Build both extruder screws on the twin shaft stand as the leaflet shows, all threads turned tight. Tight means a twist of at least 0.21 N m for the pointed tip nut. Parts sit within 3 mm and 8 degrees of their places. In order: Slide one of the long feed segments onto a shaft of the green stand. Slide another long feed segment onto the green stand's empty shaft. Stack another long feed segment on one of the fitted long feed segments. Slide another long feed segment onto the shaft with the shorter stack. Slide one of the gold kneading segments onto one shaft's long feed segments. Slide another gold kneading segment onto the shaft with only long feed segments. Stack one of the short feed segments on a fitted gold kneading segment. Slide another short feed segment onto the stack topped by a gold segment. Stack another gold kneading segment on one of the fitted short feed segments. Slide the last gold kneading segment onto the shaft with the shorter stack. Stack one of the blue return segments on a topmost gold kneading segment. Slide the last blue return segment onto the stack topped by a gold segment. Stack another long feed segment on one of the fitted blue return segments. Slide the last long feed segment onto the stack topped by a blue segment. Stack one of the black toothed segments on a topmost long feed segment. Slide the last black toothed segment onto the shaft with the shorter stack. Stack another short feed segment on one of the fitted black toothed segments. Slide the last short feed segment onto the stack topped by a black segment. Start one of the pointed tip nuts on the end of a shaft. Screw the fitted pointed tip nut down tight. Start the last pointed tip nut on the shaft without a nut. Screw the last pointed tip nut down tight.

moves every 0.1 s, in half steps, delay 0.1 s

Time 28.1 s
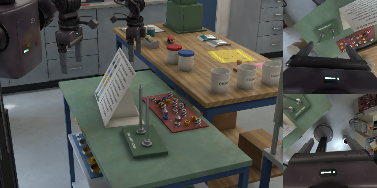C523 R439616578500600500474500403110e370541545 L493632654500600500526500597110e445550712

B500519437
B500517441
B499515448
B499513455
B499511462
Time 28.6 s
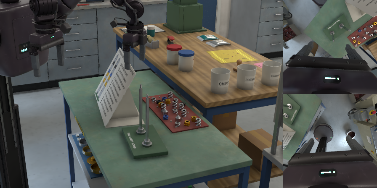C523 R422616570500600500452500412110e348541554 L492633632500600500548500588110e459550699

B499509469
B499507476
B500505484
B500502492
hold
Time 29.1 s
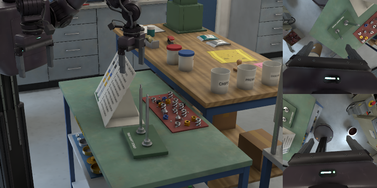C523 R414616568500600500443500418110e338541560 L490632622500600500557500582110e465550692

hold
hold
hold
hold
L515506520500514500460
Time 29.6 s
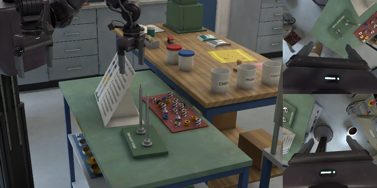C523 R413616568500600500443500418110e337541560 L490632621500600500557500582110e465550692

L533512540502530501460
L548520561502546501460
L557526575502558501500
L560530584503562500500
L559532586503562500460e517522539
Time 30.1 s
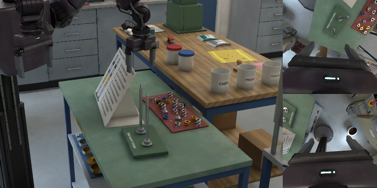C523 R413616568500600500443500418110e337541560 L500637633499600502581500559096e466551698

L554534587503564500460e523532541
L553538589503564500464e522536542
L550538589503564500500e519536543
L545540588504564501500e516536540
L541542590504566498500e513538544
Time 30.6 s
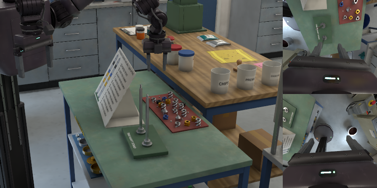C523 R414616568500600500443500418110e337541560 L516647656500600504600500502046e471558712

L539546591505566496500e510544551
L534546590505564496500e508550555
L531548591505564493500e503552558
L526550592505566493500e495558565
L521552591506566495500e490562566
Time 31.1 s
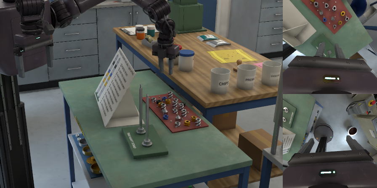C523 R414616568500600500443500418110e337541560 L527660681506600506583498444034e472571728

L518552589505564493500e484564564
L513552585505562493500e477566564
L506550578505558493500e471558558
L502542567505550493500e473546545
L498530548503536495500e477532533
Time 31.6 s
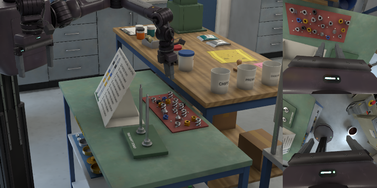C523 R414616568500600500443500418110e337541560 L532675705514599504537499407034e467588747

L497520532502524497500e487522518
L497508515501512498500e495510507
Le500500500
L498498499
hold
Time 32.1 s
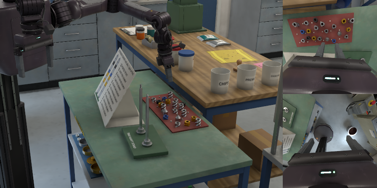C523 R414616568500600500443500418110e338541560 L533680713517598503518500402034e462594753

hold
hold
L496496499
L494494498
hold
hold
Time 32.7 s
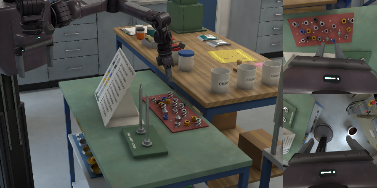C523 R414616568500600500443500418110e338541560 L532680713517598503518500402034e462594753

hold
L499504512504494498500
L500510524506486495500
L502518538509480491500
L505522548510474490500
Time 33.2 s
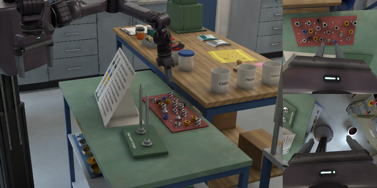C523 R414616568500600500443500418110e338541560 L533682717519598507525502403034e462594753

L505526552511470488500
L504526554511468488500
L504524554511470488500
L504524554511470488500e504510498
L505524552512470486500e506512495
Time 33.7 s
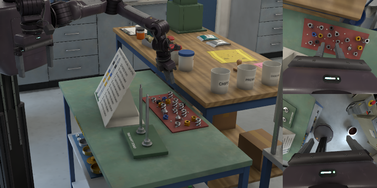C523 R414616568500600500443500418110e338541560 L535690731525594523552507415034e461596754

L502526553512470486500e510508490
Re504498501 L503524551511470488500e516504484
L505524552511470488500
L504524554512470489500
Re504498501 L502524553511470488500e520514475
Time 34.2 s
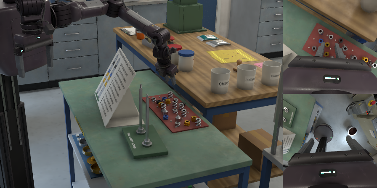C523 R414616568500600500443500418110e337542560 L537697746526588541575508434034e463598752

L502524553512470486500e519516477
L499524553511470488500e522518469
L501524550511470488500
L501522550511470488500
L500518544510474490500
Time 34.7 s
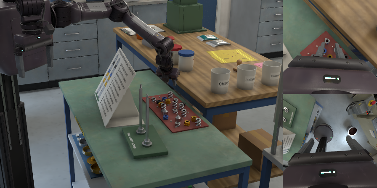C523 R414616568500600500443500418110e337541560 L538705761521580557591504459034e469602745

L501516537509478491500
L498512528507482493500
L496506519505488496500
hold
L497498500501500498500
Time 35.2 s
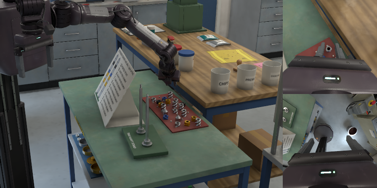C523 R414616568500600500443500418110e337541560 L539709769516575565597501476034e473608738

hold
hold
L496510502
L494524505
L495532504
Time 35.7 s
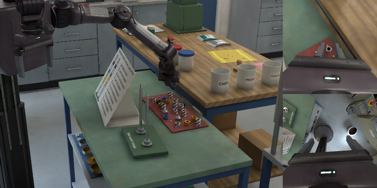C523 R414616568500600500443500418110e337541560 L539711770516574565597500476034e473609737

L497534500
L496534499
L496534499
L496530499
L496522499
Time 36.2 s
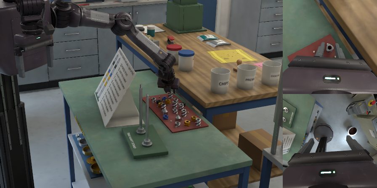C523 R414616568500600500443500418110e337541560 L538721770516574565597500476034e474616732

L498510499
L497502500
hold
hold
L497496498500498500485
hold
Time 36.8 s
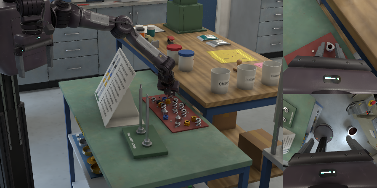C523 R414616568500600500443500418110e337541560 L538724770516574565597500475034e474619729

hold
hold
hold
hold
L497492500
L497472500500500500490
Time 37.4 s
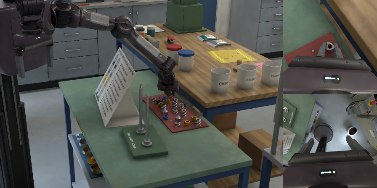C523 R414616568500600500443500418110e337541560 L538724770516574565597500476026e474619729

L497448500
L496428492498504499500
L496418478494508501500
L497424456489516502500
L497438434483522503500
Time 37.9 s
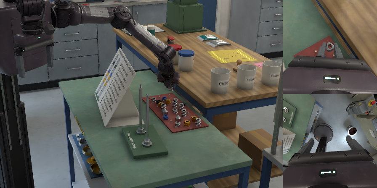C523 R414616568500600500443500418110e337541560 L538710768517576563596500473026e472608740

L498448420482526502500
L497448410480528503500
L495448403479530502500
L494448401480530501500
L493450399480528501500
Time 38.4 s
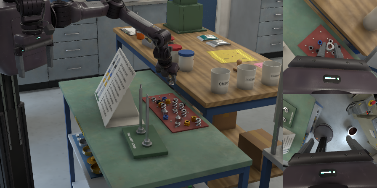C523 R414616568500600500443500418110e337541560 L538695745529586543587495450026e463600753

L491450398482526502500
L491450395483526500500
L491452395484524498500
L488454396484522498500
L487456398485522497500e513488485
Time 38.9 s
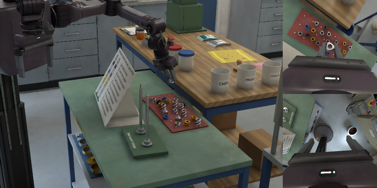C523 R414616568500600500443500418110e338541560 L536681717537591519571485432026e460598755

L485456396487522498500e518486481
L482454397488522496500e522486476
L479458397491520496500e522484472
L479456397492518494500e529486466
L477458398495516494500e530488460
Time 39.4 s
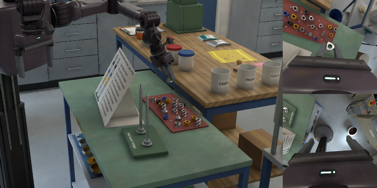C523 R414616568500600500443500418110e338541560 L532670689542591501556475421026e465595750

L473462400496516492500e532480454
L467462401499514492500e534476445
L463462403501512491500e537476433
L453464408507512490500e537468423
L444468414512510489500e534446407
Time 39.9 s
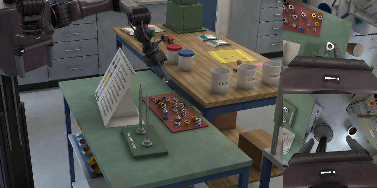C523 R414616568500600500443500418110e337541561 L525659662548588492542470415026e473589737

L430476433519506487500e525428388
L418484457528504485500e510414375
L411496491532502486500e488402371
L409506524532500489500e467402376
L420510547529498491500e463424400
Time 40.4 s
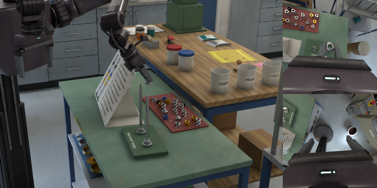C523 R414616568500600500443500418110e337541560 L505655647558581506534483407026e477569708

L435514554522496493500e467452423
L453514545517496497500e473470442
L471510531511498498500e477478459
L486504517e488488479
Le497498493
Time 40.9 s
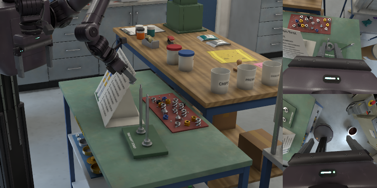C523 R413616568500600500443500418110e338541560 L490658658563574523535499406026e468555688

hold
hold
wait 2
L498500503
hold
hold
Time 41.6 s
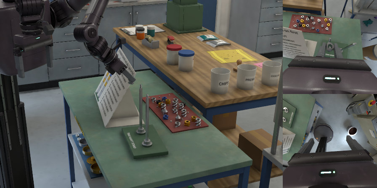C523 R413616568500600500443500418110e337541560 L490658659563574523535500406026e467554688

L499500502
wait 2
L516500509e495492504
L531500515e490484510
L538498515500502500500e495490518
L536500515
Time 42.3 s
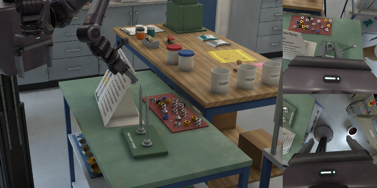C523 R413616568500600500443500418110e337541560 L493659660563574523535500406026e466552689

L527502514
L516504509
L505508503
L499512502
L497514500
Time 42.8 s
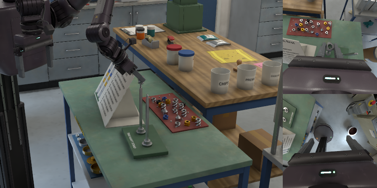C523 R414616568500600500443500418110e337541560 L500660663563574523534500406026e467553693

L497518500
L499522502
L499522502
L499524502
L498530503
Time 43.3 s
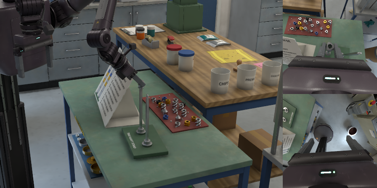C523 R413616568500600500443500418110e337541560 L500666662563574523534500406026e469557690

L499540502
L499552502e521548481
L499566502e527564480
L499578502e526572477
L499586502e523578475
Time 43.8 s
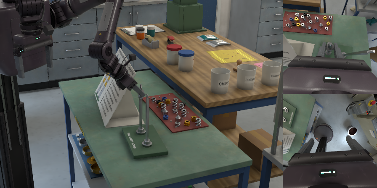C523 R413616568500600500443500418110e337541560 L500679662563574523534500406026e474567685

L499588502e519582479
L499586502e517584490
L499584502e517592507
L499572502e513586519
L499558502e508568516
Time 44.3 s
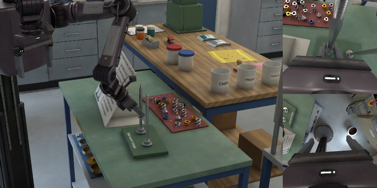C523 R413616568500600500443500418110e337541560 L500703662563574523534500406026e480591681

L499542502e505546511
L499528502e501532508
L499516502e498524506
L499510502e501516508
Le501508506
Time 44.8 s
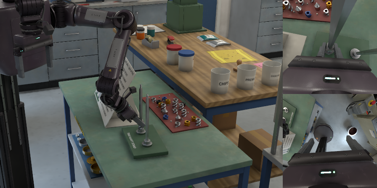C523 R413616568500600500443500418110e337541560 L500714662563574523534500406026e481603684

hold
hold
hold
L499498502
hold
hold
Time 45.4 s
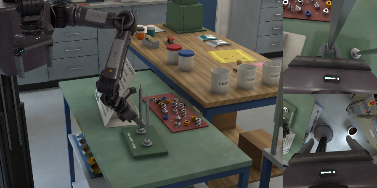C523 R413616568500600500443500418110e337541560 L500714662563574523534500406026e481604685

hold
L499500502500500500510
L499500502500500500508
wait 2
L499490502
L499470502
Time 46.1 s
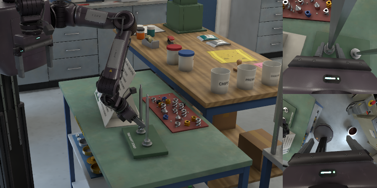C523 R413616568500600500443500418110e337541560 L500715662563574523534500406036e481604685

L497446500
L497420500
L499402502e503438527
L499396502e495416514
L499394502e484396498
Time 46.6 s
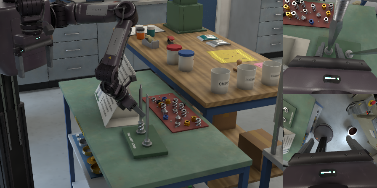C523 R413616568500600500443500418110e337541560 L500698662563574522534500406034e482593690

L499394502e472386495
L499396502e465392505
L499396502e461402517
L500402503e456408518
L505418506500498500500e461428524
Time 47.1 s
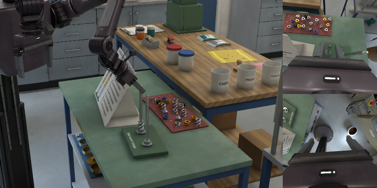C523 R413616568500600500443500418110e337541560 L500669662563574522534500406034e474564693

L516442509499494502500e477462533
L533470516496490502500e495490538
L552496524494486505500e507508539
L569516534491480509500e516526543
L576530544490474507500e527546546
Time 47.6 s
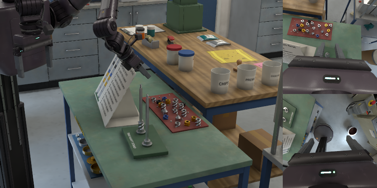C523 R413616568500600500443500418110e338541560 L507656665559577525540498409034e469554703

L571546555490470507500e532562545
L561556560491468509500e533576540
L548566563496468509500e528572527
L536570567498468506500e524570515
L523572568500468503500e519562504
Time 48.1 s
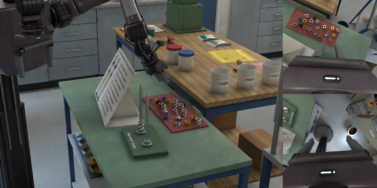C523 R414616568500600500443500418110e337541560 L526670680544583534565497424034e477571714

L516574570503468502500e517560497
L510572573506468502500e514562498
L502570577507468500500
L497566581508468499500e507558500
L493562583510468497500e506558499
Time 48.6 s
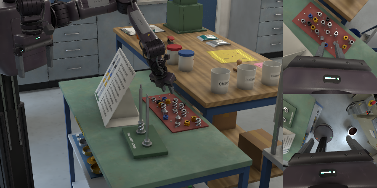C523 R414616568500600500443500418110e337541560 L531691700529583548585501448034e481587715

L488558590511468495500
L486550586512470494500
L487540577509474494500
L488530562508478496500
L488520548505484496500e499532502
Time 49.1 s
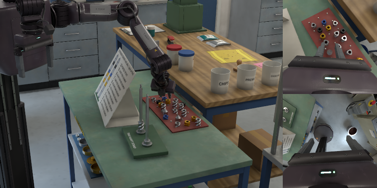C523 R414616568500600500443500418110e337541560 L529706723516577562597501474034e481600716

L491510530504490498500e498524503
Le498514503
L496498502
hold
hold
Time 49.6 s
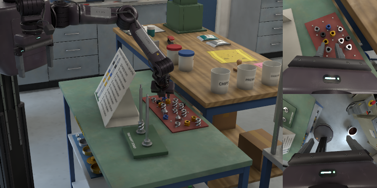C523 R414616568500600500443500418110e337541560 L527710730511574566599500483034e481605718

hold
hold
L498496499
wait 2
L496516499
L496536499
L494544501e498540482
L494544501
